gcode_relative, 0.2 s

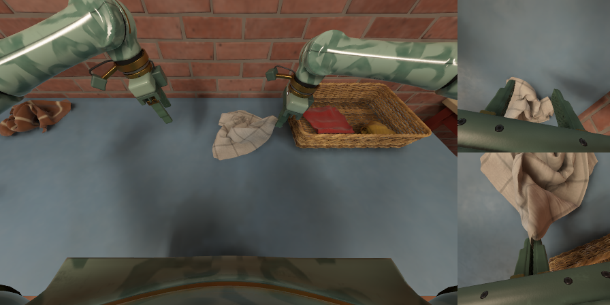R 526 -166 136, 3 16 -99, 98 -21 0, 3. L 512 181 197, 4 -17 -98, 96 27 -1, 60. Base. Head 0 56. Camera 164 0 497, 56 0 -83, 0 -100 0

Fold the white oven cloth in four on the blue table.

T1 G91 G1 X-22.9 Y-13.6 Z3.6 A0.7 B-0.3 C-2.2 S0.7
